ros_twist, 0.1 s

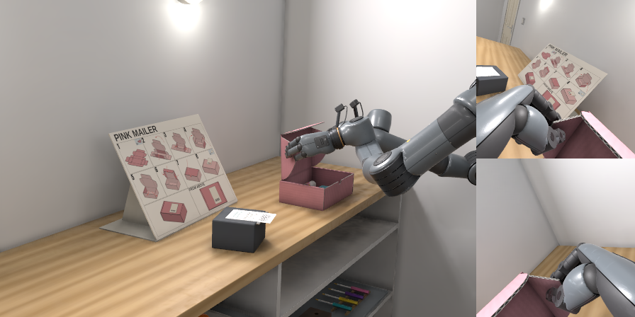R 659 -142 1023, 82 28 -50, 33 -94 1, 0, tips 17 36 123, 24 50 125, 6 51 124, -13 53 120. L 660 101 1021, 82 -28 -50, -33 -94 0, 0, tips 17 -36 123, 24 -51 124, 6 -51 123, -14 -43 56. Base. Camera -142 1747 1406, 50 -84 -22, -85 -52 2

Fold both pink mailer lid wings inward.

right_twist: {linear: {x: -0.002, y: 0.063, z: 0.002}, angular: {x: 0.00, y: 0.00, z: 0.00}}
right_gripper: {position: 0.000}
right_thumb: {thumb_x: 0.001, thumb_y: -0.013, thumb_z: 0.001}
right_index: {index_x: 0.000, index_y: 0.000, index_z: 0.000}
right_middle: {middle_x: 0.000, middle_y: 0.000, middle_z: 0.000}
right_ring: {ring_x: 0.000, ring_y: 0.000, ring_z: 0.000}
left_twist: {linear: {x: -0.013, y: -0.059, z: -0.002}, angular: {x: 0.00, y: 0.00, z: 0.00}}
left_gripper: {position: 0.000}
left_thumb: {thumb_x: -0.009, thumb_y: 0.011, thumb_z: 0.001}
left_index: {index_x: 0.000, index_y: 0.000, index_z: 0.000}
left_middle: {middle_x: 0.000, middle_y: 0.000, middle_z: 0.000}
left_ring: {ring_x: 0.000, ring_y: 0.000, ring_z: 0.000}
cmd_vel: {linear: {x: 0.000, y: 0.000}, angular: {z: 0.00}}
